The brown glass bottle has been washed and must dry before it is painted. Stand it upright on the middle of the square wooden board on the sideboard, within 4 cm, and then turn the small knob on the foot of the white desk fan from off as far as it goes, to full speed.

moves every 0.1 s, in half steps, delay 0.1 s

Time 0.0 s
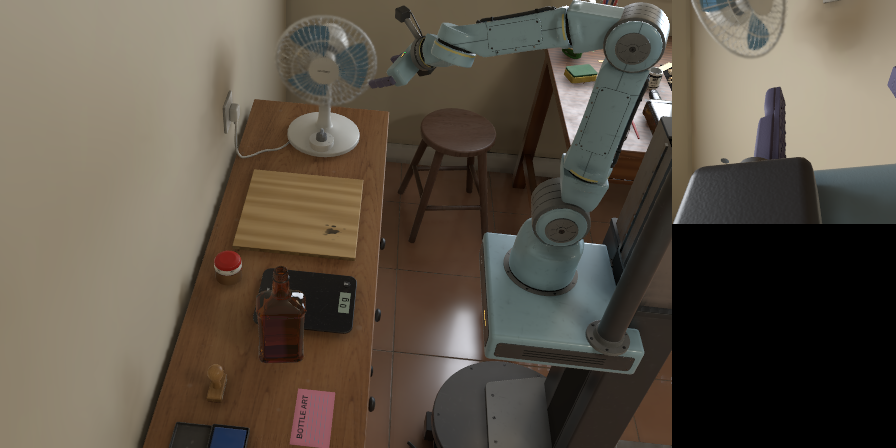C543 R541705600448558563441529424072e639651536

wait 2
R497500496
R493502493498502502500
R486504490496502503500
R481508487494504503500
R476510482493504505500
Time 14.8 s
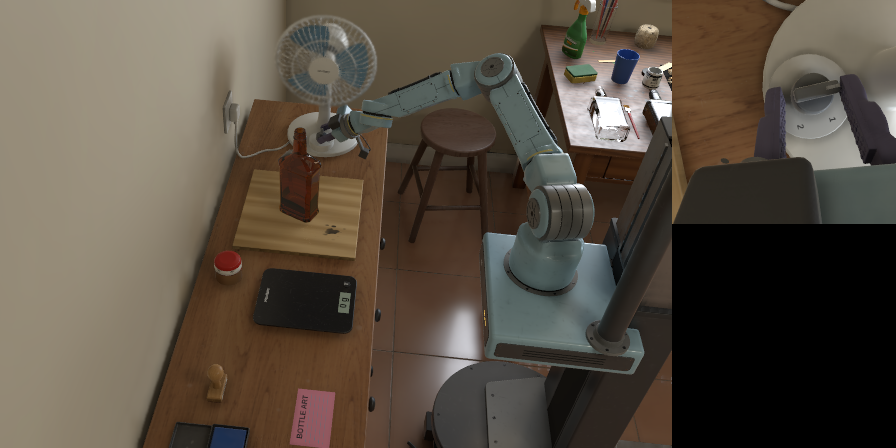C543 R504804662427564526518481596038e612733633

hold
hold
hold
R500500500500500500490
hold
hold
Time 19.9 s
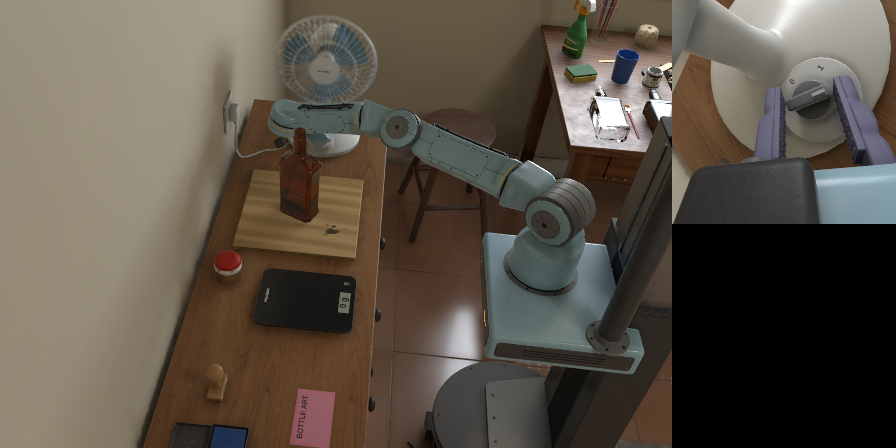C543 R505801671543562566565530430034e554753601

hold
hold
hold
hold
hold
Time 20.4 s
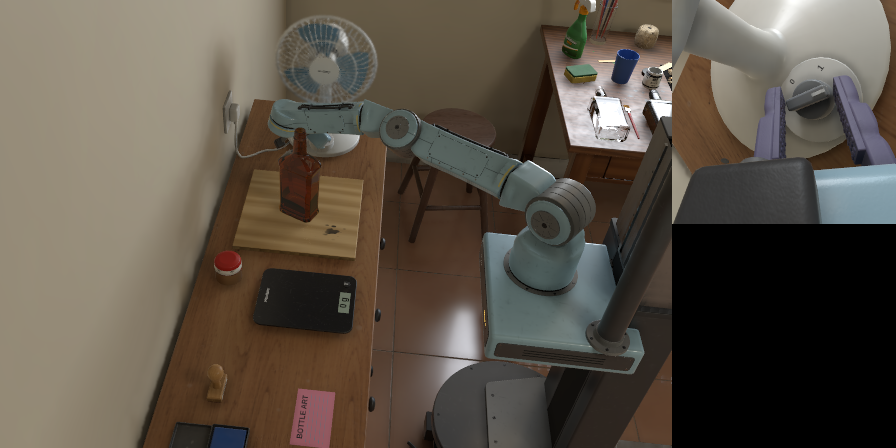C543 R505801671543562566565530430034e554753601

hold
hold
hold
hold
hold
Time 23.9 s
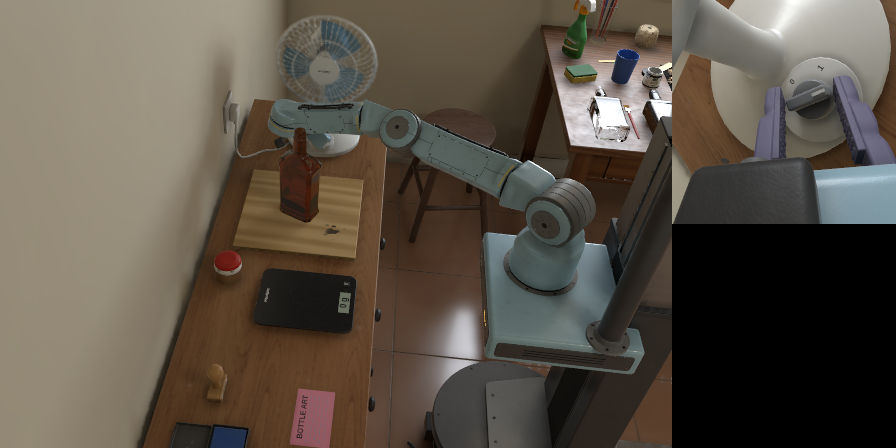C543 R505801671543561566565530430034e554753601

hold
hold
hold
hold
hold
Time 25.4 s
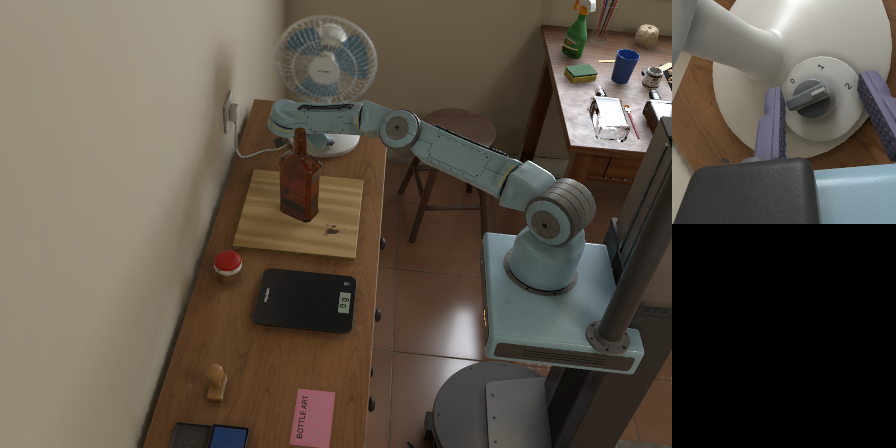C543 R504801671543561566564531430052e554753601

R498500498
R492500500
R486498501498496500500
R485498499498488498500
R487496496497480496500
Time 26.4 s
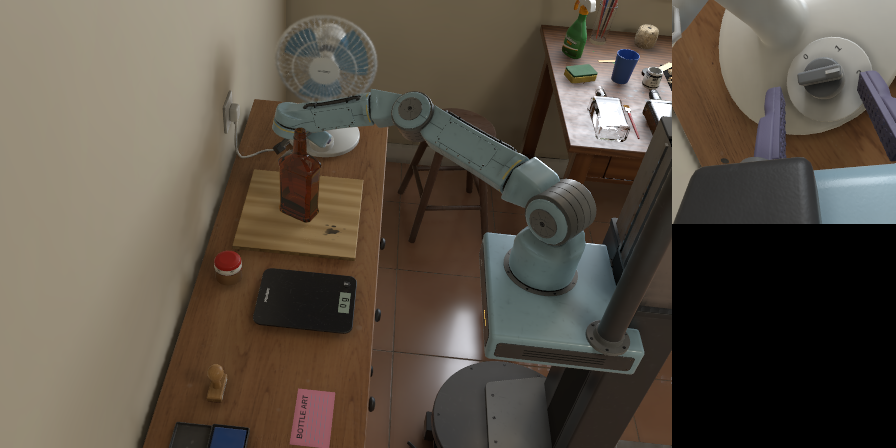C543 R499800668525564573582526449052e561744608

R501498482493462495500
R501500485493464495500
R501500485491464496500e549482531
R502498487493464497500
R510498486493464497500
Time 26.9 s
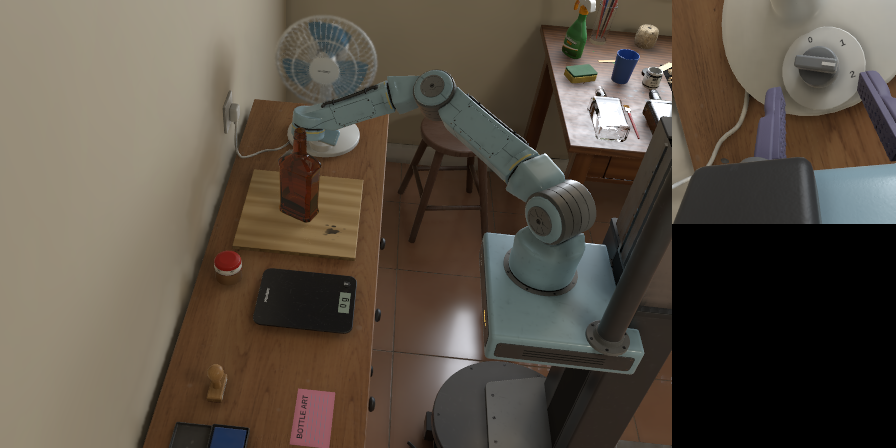C543 R499800663502568573596520479052e574735617

R528496476493464495500
R553492469495464495500
R577490467497466494500e601458536
R589488467497466494520
R591482462497464493500
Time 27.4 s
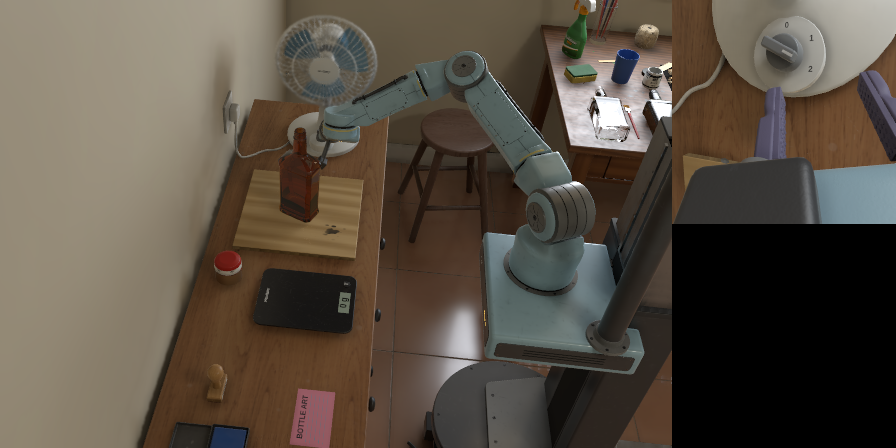C543 R510798657481572567598516511052e594726626

R583474454495464493500
R573468443495464493500
R564466439497466494500e585454496
R547470448497474496500e564466494
R530480468497482496500e541476492
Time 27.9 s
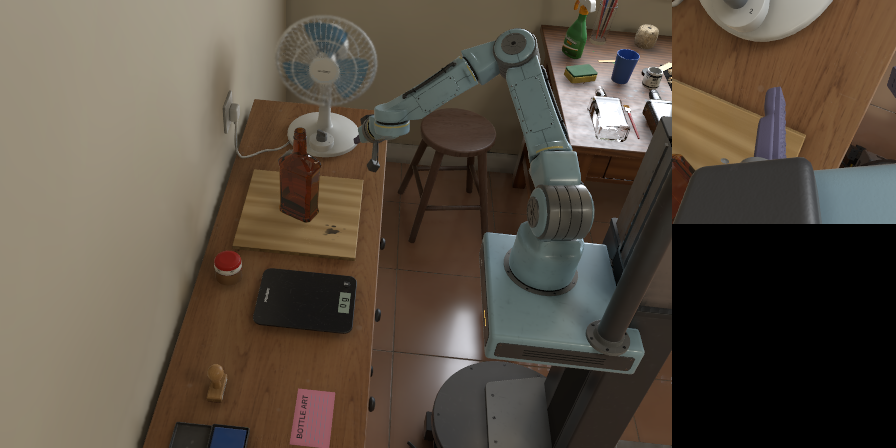C543 R533790641463575554589511545072e623711628

R513492485e520488496
hold
hold
hold
hold
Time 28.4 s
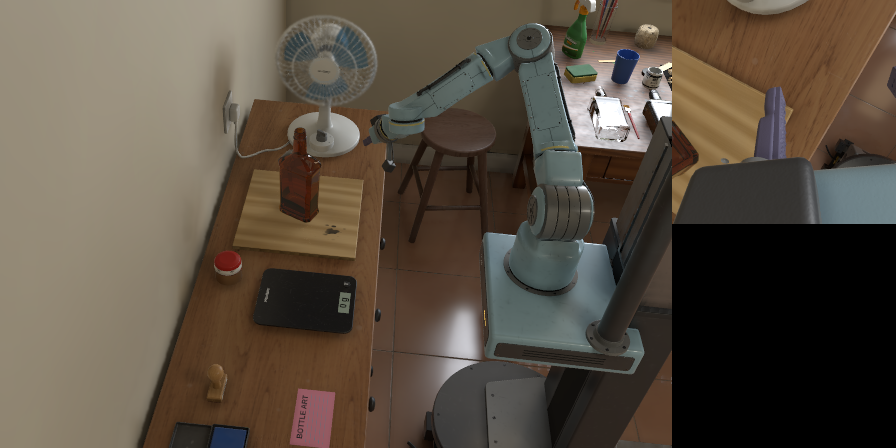C543 R535788638461576551586510550072e625709627

hold
hold
hold
hold
hold
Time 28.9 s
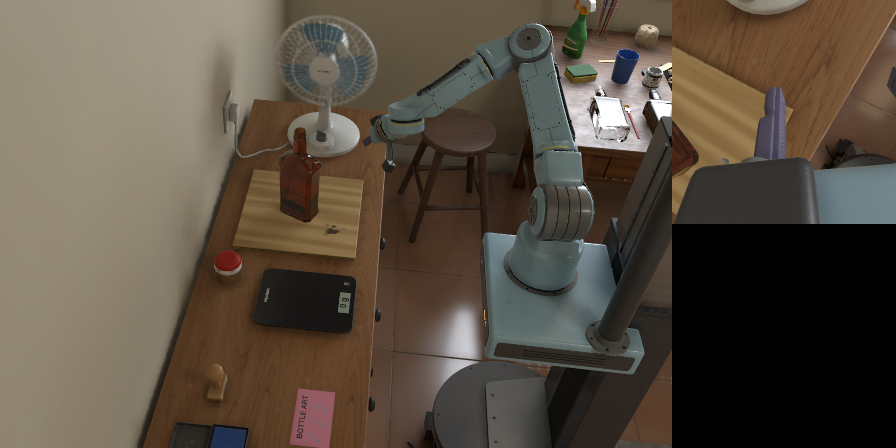C543 R535788638461576551586510550072e625709627

hold
hold
hold
hold
hold
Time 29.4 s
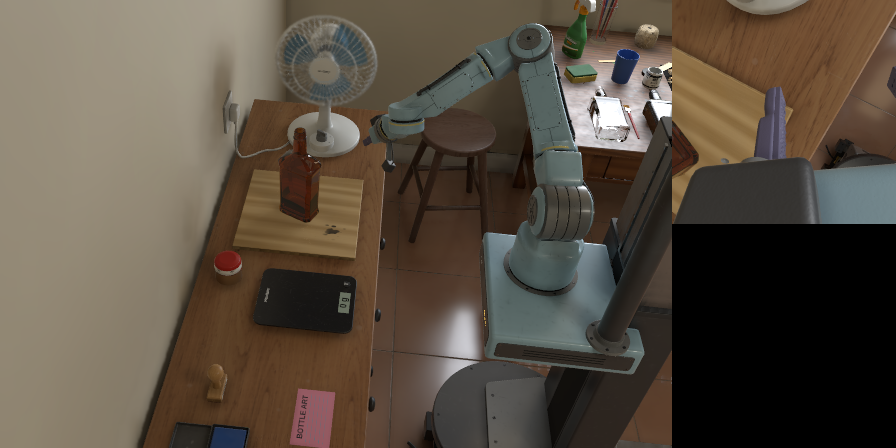C543 R535788638461576551586510550072e625709627

hold
hold
hold
hold
hold
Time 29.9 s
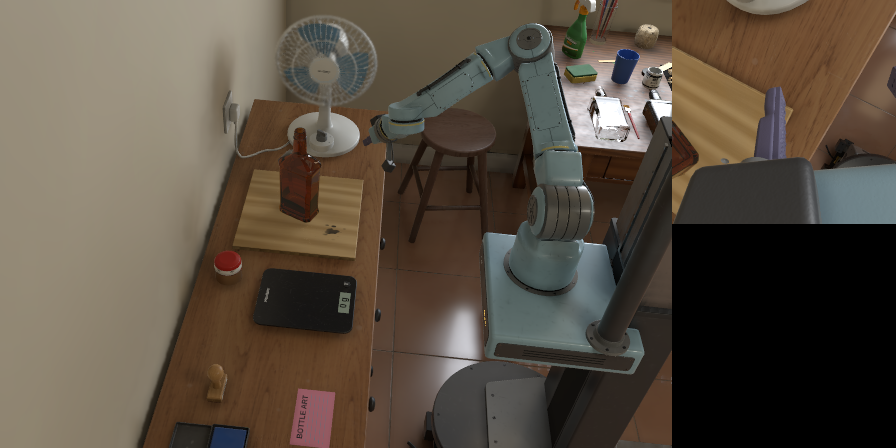C543 R535788638461576551586510550072e625709627

hold
hold
hold
hold
hold
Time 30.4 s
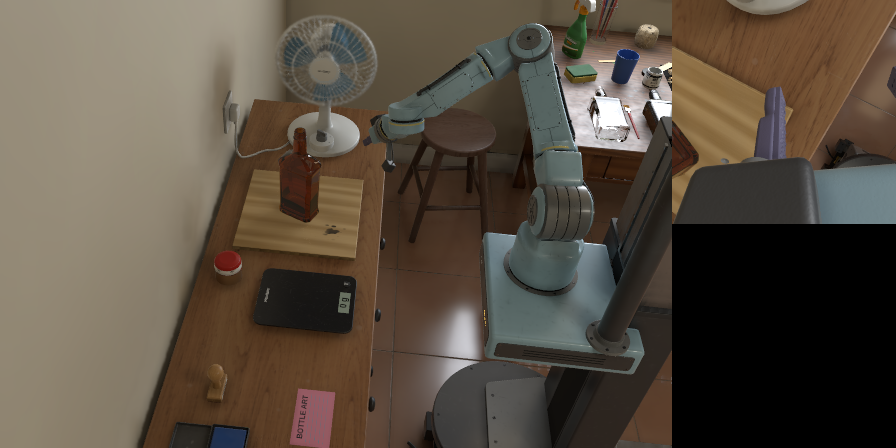C543 R535788638461576551586510550072e625709627

hold
hold
hold
hold
hold
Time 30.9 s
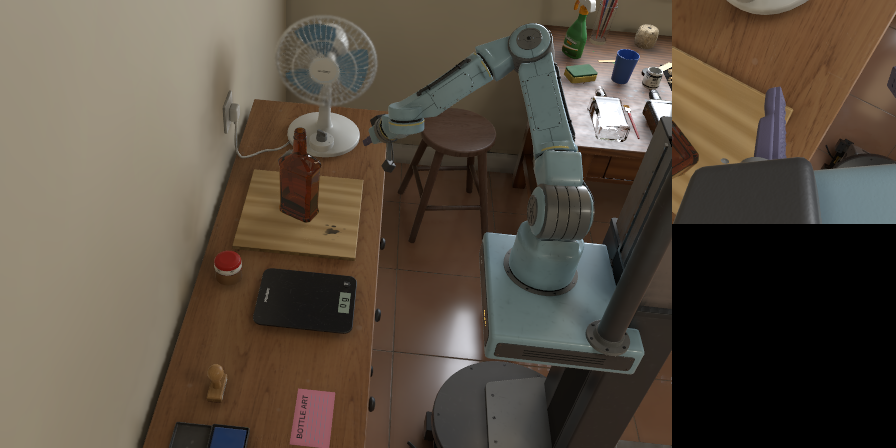C543 R535788638461576551586510550072e625709627

hold
hold
hold
hold
hold
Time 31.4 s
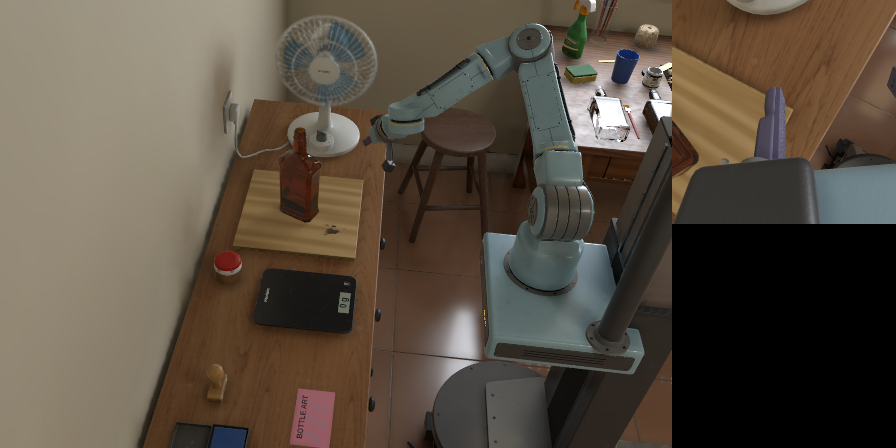C543 R535788638461576551586510550072e625709627

hold
hold
hold
hold
hold
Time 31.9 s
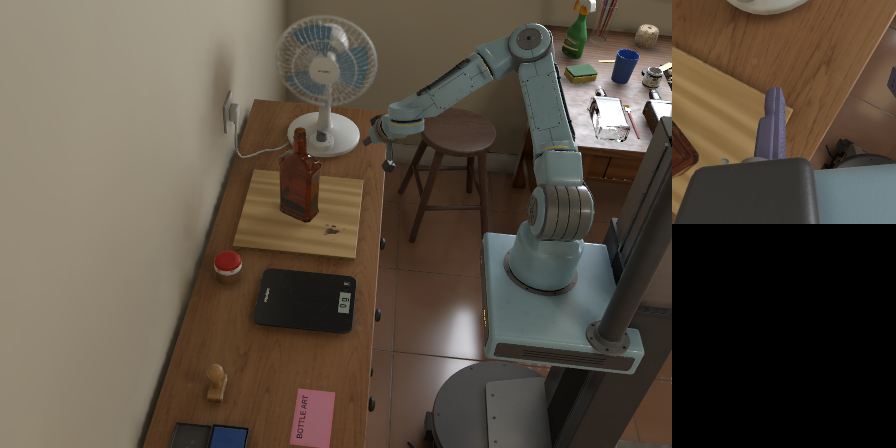C543 R535788638461576551586510550072e625709627

hold
hold
hold
hold
hold
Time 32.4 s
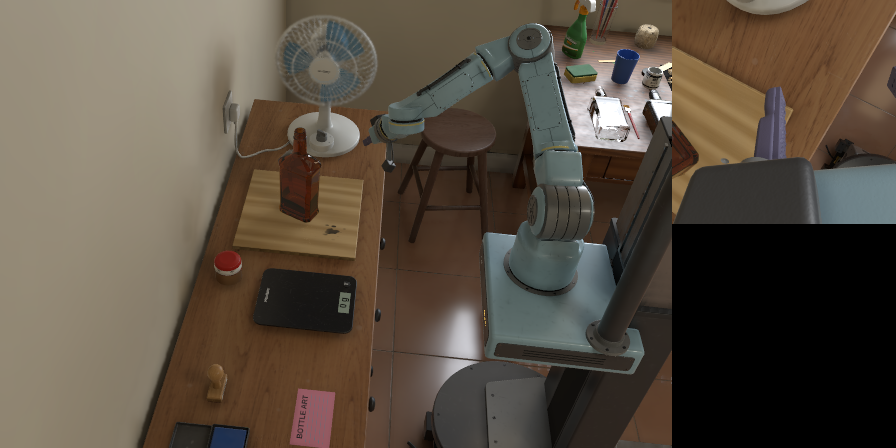C543 R535788638461576551586510550072e625709627

hold
hold
hold
hold
hold
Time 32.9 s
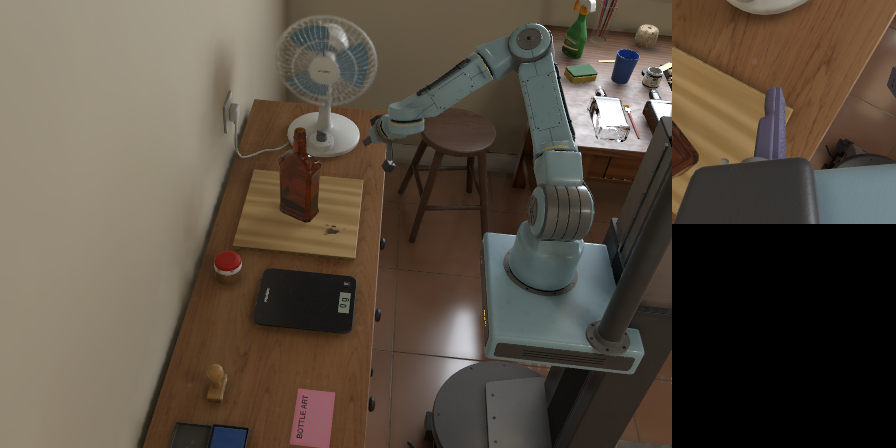C543 R535788638461576551586510550072e625709627

hold
hold
hold
hold
hold
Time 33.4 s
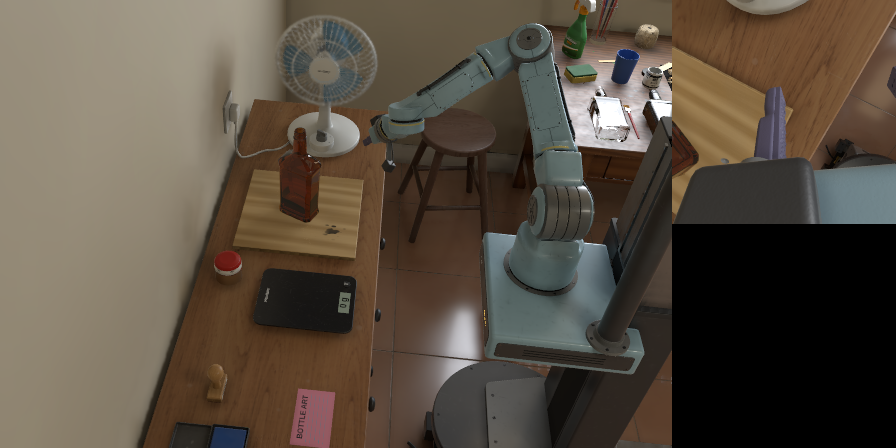C543 R535788638461576551586510550072e625709627

hold
hold
hold
hold
hold
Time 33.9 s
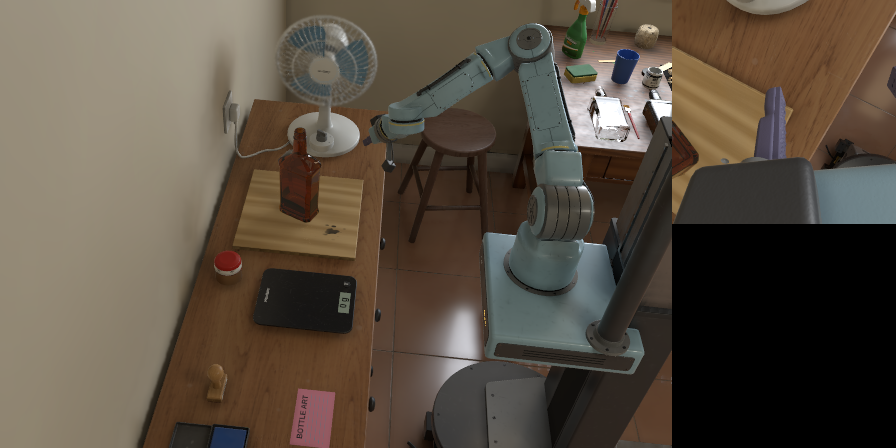C543 R535788638461576551586510550072e625709627

done
